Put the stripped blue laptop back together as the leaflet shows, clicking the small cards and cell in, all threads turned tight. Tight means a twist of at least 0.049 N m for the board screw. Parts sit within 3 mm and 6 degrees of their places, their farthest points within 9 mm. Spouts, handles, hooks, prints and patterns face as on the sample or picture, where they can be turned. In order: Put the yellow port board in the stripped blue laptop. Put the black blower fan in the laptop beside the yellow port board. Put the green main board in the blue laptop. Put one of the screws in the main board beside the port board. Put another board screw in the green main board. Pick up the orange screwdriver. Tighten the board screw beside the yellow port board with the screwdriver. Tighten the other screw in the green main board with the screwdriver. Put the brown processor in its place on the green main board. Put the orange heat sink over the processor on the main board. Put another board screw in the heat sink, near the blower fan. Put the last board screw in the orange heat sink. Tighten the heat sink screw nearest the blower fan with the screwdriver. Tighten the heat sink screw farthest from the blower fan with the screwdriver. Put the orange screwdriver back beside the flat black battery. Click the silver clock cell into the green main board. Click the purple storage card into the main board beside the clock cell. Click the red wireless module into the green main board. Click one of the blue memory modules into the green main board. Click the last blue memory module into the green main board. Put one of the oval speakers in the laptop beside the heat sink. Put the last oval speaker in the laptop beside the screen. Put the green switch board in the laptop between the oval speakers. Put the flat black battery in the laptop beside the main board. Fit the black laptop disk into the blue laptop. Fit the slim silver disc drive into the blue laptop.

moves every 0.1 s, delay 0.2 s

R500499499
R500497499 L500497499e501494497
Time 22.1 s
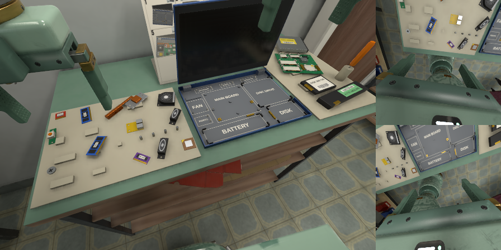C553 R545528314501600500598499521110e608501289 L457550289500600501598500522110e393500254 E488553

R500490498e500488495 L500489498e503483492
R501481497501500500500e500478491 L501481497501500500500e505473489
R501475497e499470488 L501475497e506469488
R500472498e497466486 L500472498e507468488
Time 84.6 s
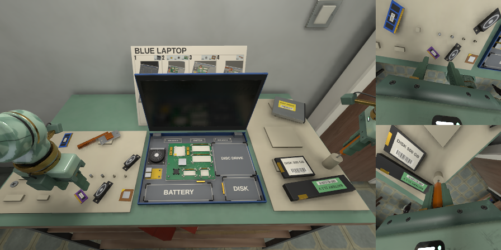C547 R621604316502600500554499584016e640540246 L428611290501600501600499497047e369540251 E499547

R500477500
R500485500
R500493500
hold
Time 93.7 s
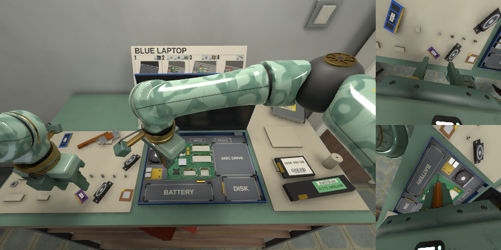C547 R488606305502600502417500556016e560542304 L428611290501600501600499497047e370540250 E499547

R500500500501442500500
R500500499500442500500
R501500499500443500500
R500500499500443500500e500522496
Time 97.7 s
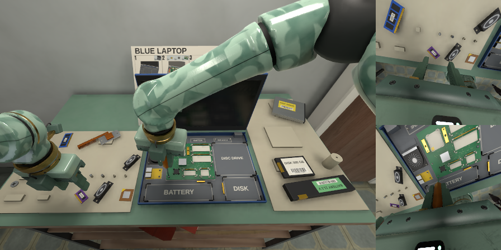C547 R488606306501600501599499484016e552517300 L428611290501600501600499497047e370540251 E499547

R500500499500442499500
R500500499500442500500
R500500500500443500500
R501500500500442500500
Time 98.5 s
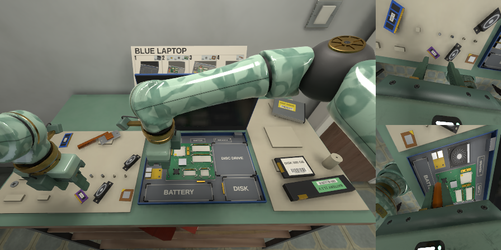C547 R488606305503600501489499599016e558536304 L428611290501600501600499497047e370540251 E499547

R500499500500443500500
R500500500500443500500
R500500500500442500500
R500500499500442500500
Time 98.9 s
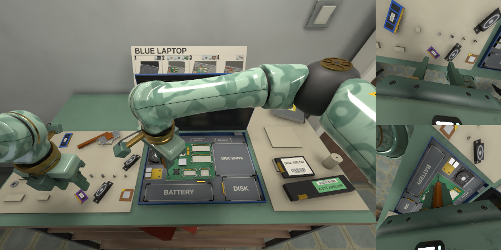C547 R488606305502600502417500556016e560544304 L428611290501600501600499497047e370540251 E499547

R501500499501442500500
R501500500501442500500e501522497
R500500500500443500500
R500500499500442500500
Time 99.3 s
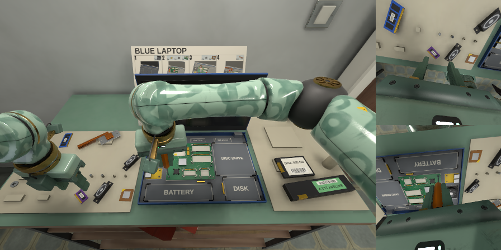C547 R488606305501600502404502472016e561552304 L428611290501600501600499497047e370540251 E499547

R500501499500446500500
R500504500500466500500
R500506500500492500500
R500504499501523500500
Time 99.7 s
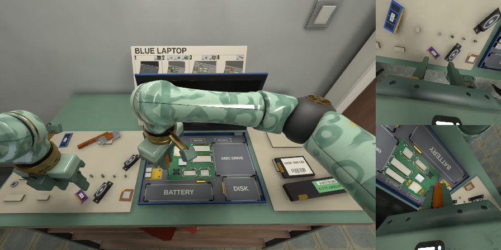C547 R487606304500600501457501410016e561560302 L428611290501600501600499497047e370540251 E499547

R500504499501547500500e501490503
R500502500500557500500e500487503
R500502500499560500500
R500502500499561500500
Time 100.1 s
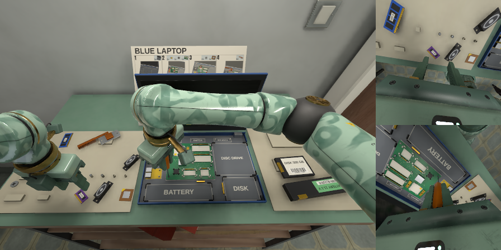C547 R487607305500600503436502423016e560559303 L428611290501600501600499497047e369540251 E499547

R500502499500560500500
R500502499500560500500
R500502499500559500500
R500502500500560500500
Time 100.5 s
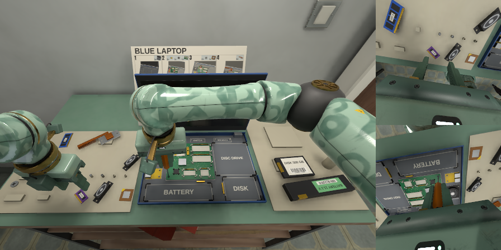C547 R487608305501600503400501501016e560551304 L428611290501600501600499497047e369540251 E499547

R500502500500561500500e497485501
R500502500500561501500
R500502500500560501500
R500502500500560501500
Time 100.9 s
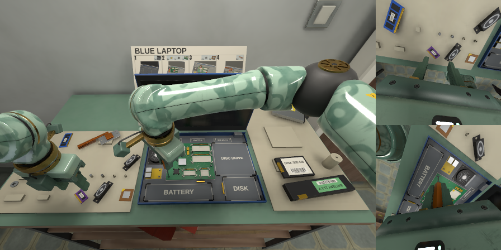C547 R488607305503600503437500578016e559543305 L428611290501600501600499497047e369540251 E499547

R500502499500560500500
R500502500500560500500
R500502500500560500500
R500502500500561501500
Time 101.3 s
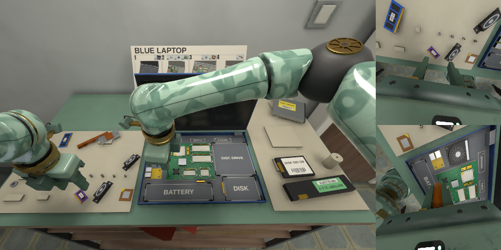C547 R488607305503600502520498598016e557534304 L428611290501600501600499497047e369540251 E499547

R500502500500560501500
R500502500500560500500
R500502499500560500500
R500502499500561500500
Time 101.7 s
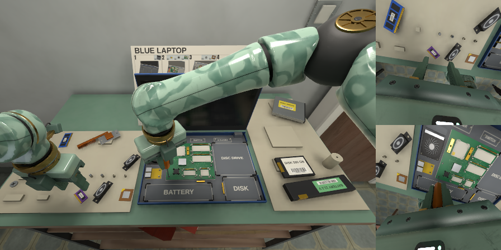C547 R488607305502600501589498546016e555525303 L428611290501600501600499497047e369540251 E499547

R501502499500557500500
R501502499500535500500
R500502499500513500500
hold
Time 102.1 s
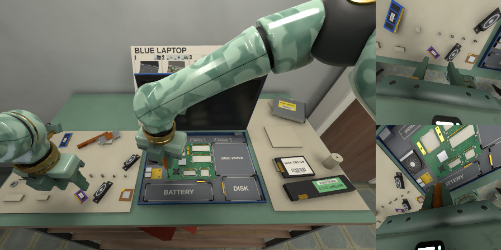C547 R488607306501600501593499462016e551516299 L428611290501600501600499497047e369540251 E499547

hold
R500498500499496500500
R500495500499488500500
R500495500500470500500
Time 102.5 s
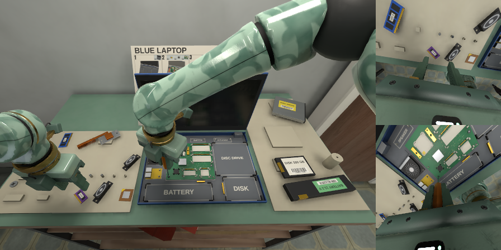C547 R488607306501600501588500453016e550515299 L428611290501600501600499497047e369540250 E499547

R500498499500452500500
R500499499500445500500
R500500500500443500500
R501500500500443500500
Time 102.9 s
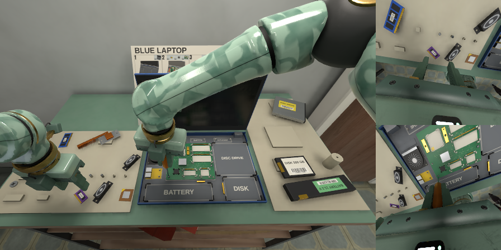C547 R488606305502600500600498494016e553519301 L428611290501600501600499497047e369540250 E499547

R501500500500443500500
R500500499500442500500
R500500500500442500500
R500499500501442500500
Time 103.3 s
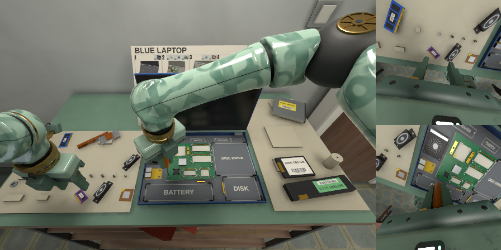C547 R488606305502600501577498564016e557529303 L428611290501600501600499497047e370540250 E499547

R500499499501443500500
R500500499500443500500
R500500500500442500500
R501500500500442500500
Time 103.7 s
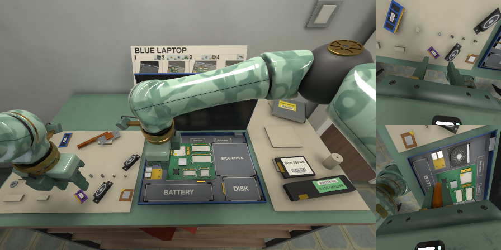C547 R488606305503600502490499599016e558537304 L428611290501600501600499497047e369540250 E499547

R501500499501442500500
R500500499501442500500
R500500499500442500500
R500500500500443500500
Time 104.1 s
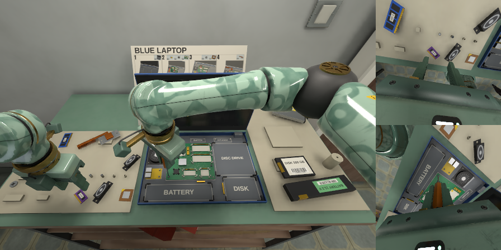C547 R488606305502600502417500556016e560545304 L428611290501600501600499497047e369540250 E499547

R500500500501442500500e500522496
R500500499501442500500
R500500499500442500500
R501500500500443499500
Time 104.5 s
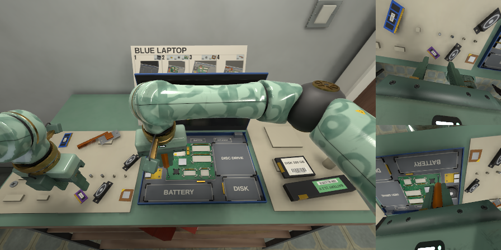C547 R487606305501600502401501484016e561554303 L428611290501600501600499497047e370540250 E499547

R500501500500446500500e498520495
R500504499500466500500
R500506499501492500500
R500504500501523500500
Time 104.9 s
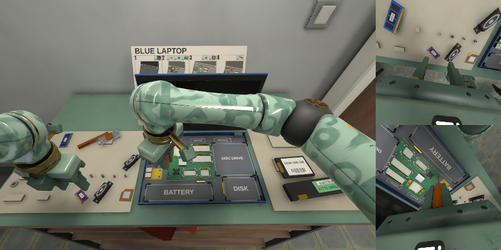C547 R487607305500600501457501410016e560562301 L428611290501600501600499497047e370540251 E499547

R500502500500547500500
R500502500499557500500e502485504
R500502500500559500500
R500502499500560500500
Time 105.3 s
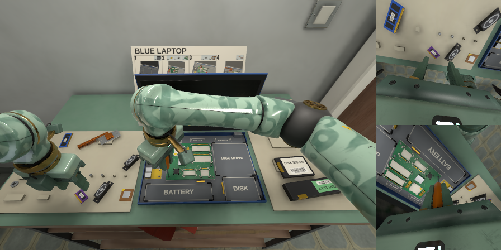C547 R487608305500600502436502423016e560561302 L428611291501600501600499497047e369540251 E499547

R500502499500560500500
R500502499500560500500e499484503
R500502499500560500500
R500502500500561501500
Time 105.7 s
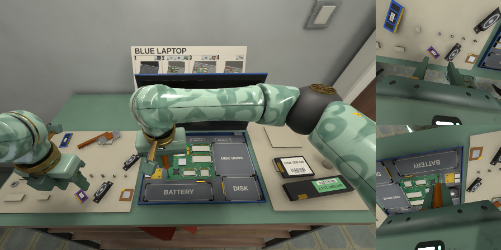C547 R487608305501600503400501500016e560553304 L428611291501600501600499497047e369540251 E499547

R500502500499560501500
R500502500499560500500
R500502499500560500500
R500502499500561500500
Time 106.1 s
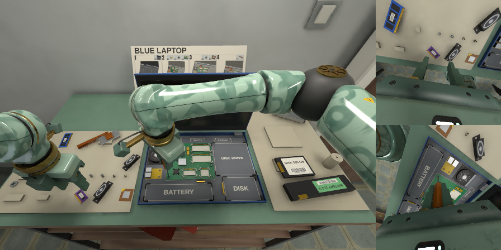C547 R488607305502600502437500578016e559545305 L428611290501600501600499497047e369540251 E499547

R500502499500561501500e497485499
R500502500500560501500
R500502500500561500500
R499502500499560500500
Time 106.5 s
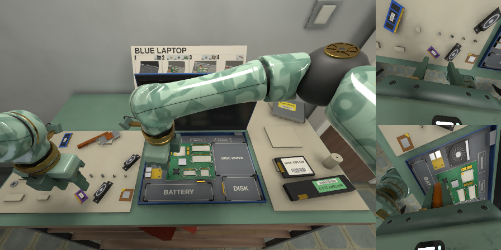C547 R488608305503600502520498598016e558536304 L428611290501600501600499497047e369540251 E499547

R500502500500560500500
R500502499500560501500
R500502499500561501500
R500502500500560500500
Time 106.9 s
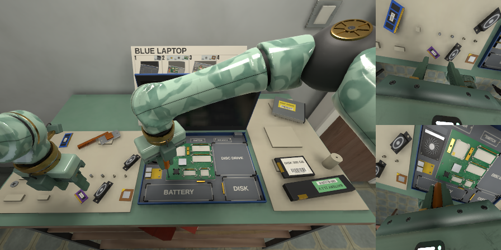C547 R488608305503600501588497547016e555528303 L428611290501600501600499497047e369540251 E499547

R500502500500556500500
R500502499500536500500
R500502499500514500500
hold
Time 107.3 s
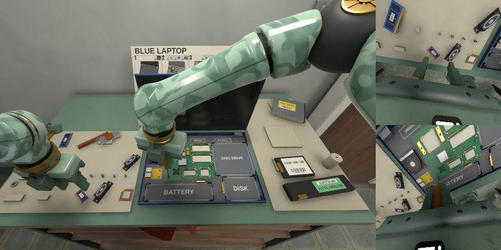C547 R488608306501600501593499463016e552519301 L428611290501600501600499497047e370540251 E499547

hold
R500498500500496501500
R500495500500488501500
R500495500500470500500
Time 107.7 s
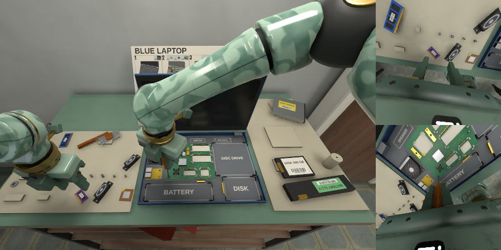C547 R488608306501600501588499453016e551518300 L428611290501600501600499497047e370540251 E499547

R501498500500452500500
R500499500500445500500
R500499500500443500500
R500500499500443499500
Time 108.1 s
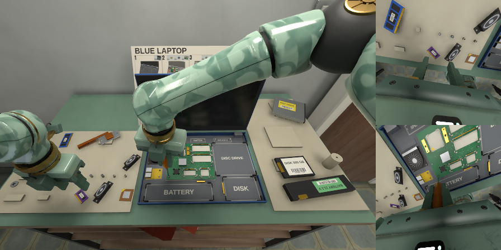C547 R488606306501600501599499483016e554522302 L428611290501600501600499497047e370540251 E499547

R500500499500442500500
R500500500500442500500
R501500500501442500500
R501500499501442500500
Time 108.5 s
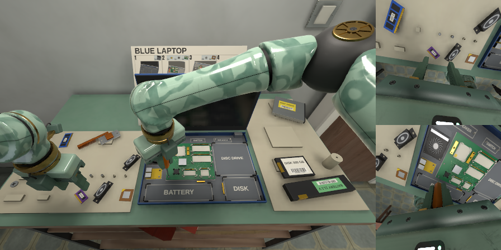C547 R488606305502600500569498572016e557531304 L428611290501600501600499497047e370540251 E499547

R500500499500442500500
R500500500500443500500
R500500500501443500500
R501499499501442500500
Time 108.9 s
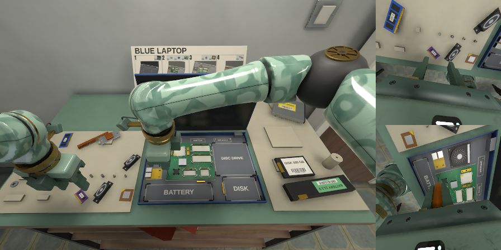C547 R488606305502600501489499599016e559539304 L428611290501600501600499497047e370540251 E499547

R501499499500442499500e502522499
R500500500500442499500
R500500500500443500500
R500500499500442500500
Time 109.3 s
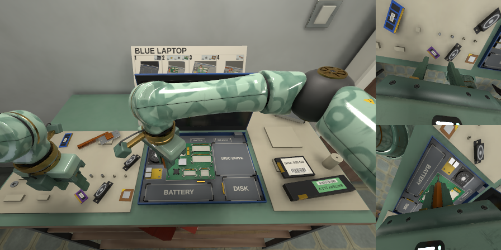C547 R488606305502600502417501556016e560548304 L428611290501600501600499497047e369540251 E499547

R500500499501442500500
R500500500501442500500
R500500500500442500500e499521495
R500500499500443500500
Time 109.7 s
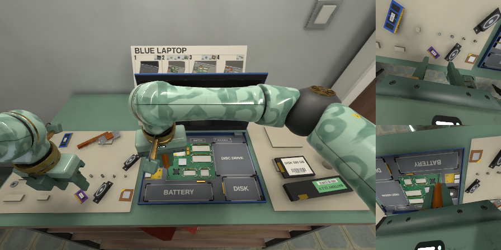C547 R487606305501600502404502473016e560556303 L428611290501600501600499497047e369540250 E499547

R500501499500447500500
R500504500500466500500
R500506500500492500500
R500504500500523500500e501499500
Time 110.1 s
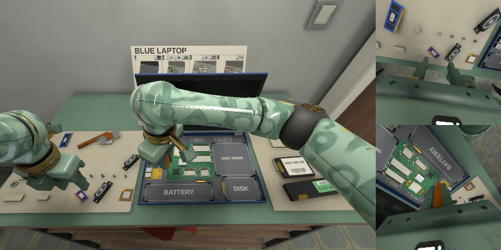C547 R487606304500600502456501410016e560564301 L428611290501600501600499497047e369540251 E499547

R500504499500547500500e502491503
R500502500500557500500e502485505
R500502500500560500500
R500502500500560500500
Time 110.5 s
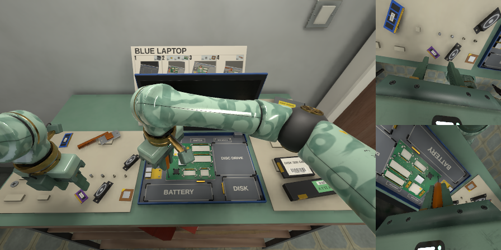C547 R487608305500600502436502423016e560564301 L428611290501600501600499497047e369540251 E499547

R500502499500560500500
R500502499500560500500e500483503
R500502499500560500500
R500502500500561500500
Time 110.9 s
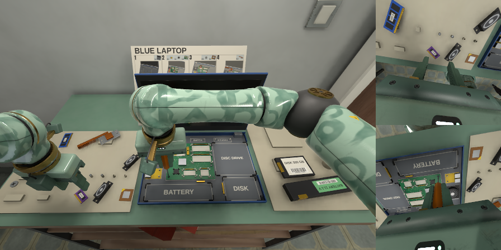C547 R487608305501600503400501500016e560555303 L428611290501600501600499497047e369540251 E499547

R500502500500560501500
R500502500500560501500
R500502500500560500500e498485500
R500502500499560500500
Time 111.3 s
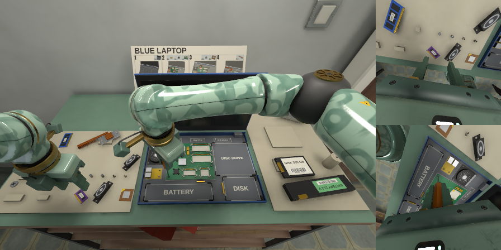C547 R488608305502600502437500578016e559546304 L428611290501600501600499497047e369540251 E499547

R500502500500560501500
R500502499500560500500
R500502500500560500500
R500502500500560500500
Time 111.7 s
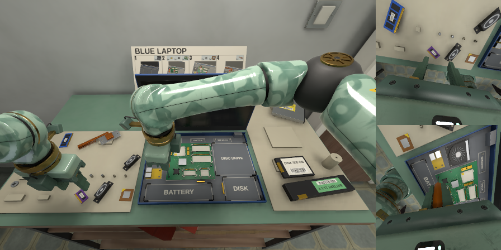C547 R488608305502600501520498598016e558539305 L428612291501600501600499497047e369541251 E499547

R500502500500560501500
R500502500500561501500
R500502500500561500500
R500502500500560500500
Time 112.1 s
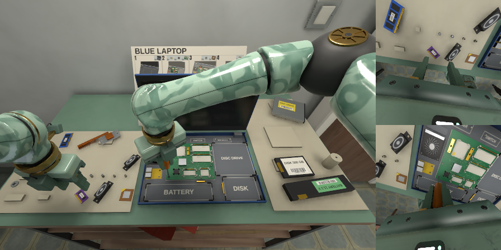C547 R488608306502600501588498547016e556531304 L428612291501600501600499497047e369541251 E499547

R500502500500556500500
R500502500500536500500
R500502499500514500500
hold
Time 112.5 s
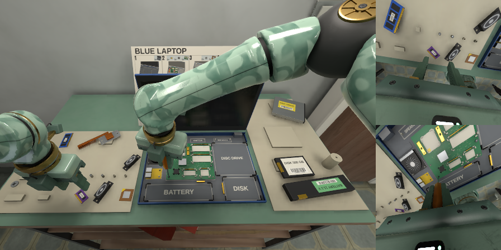C547 R488608306501600501593499463016e553522302 L428612291501600501600499497047e370540251 E499547

hold
R500498500500496500507
R500495500500488500500
R500495500500470500500
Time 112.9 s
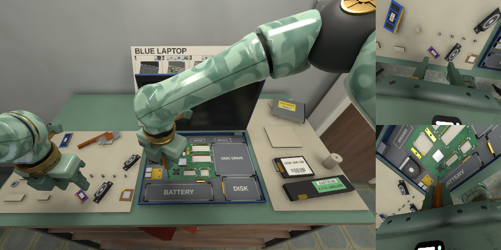C547 R488608306501600501588499453016e553520301 L428612291501600501600499497047e370540251 E499547

R501498499500452500500
R500499500500444500500
R500499500500443500500
R500500500500442500500
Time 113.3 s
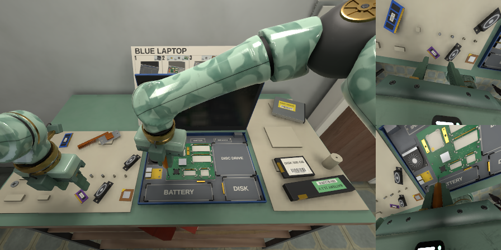C547 R488607306502600501600498494016e555524302 L428611291501600501600499497047e370540251 E499547

R500500499500442500500
R500500500500442500500
R500500499500442500500e504522502
R500500499501442500500
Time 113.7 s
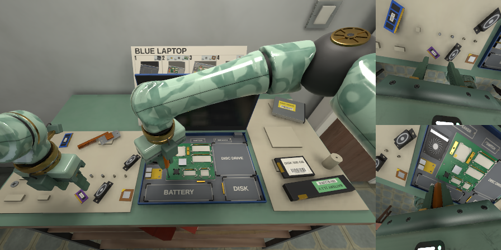C547 R488607305502600501569498572016e558533304 L428611291501600501600499497047e370540251 E499547

R501500500501443500500
R501499500500443499500
R500499499500442499500
R500500499500442500500e502522499
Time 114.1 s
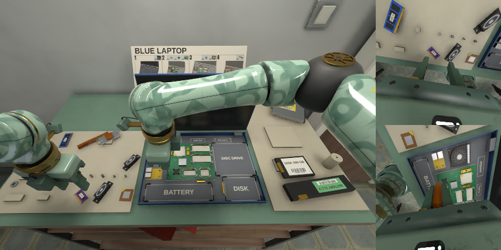C547 R488607305502600502490499599016e559541304 L428611290501600501600499497047e370540251 E499547

R500500500500442500500
R500500500501442500500
R500500499501443500500
R501500499500443500500
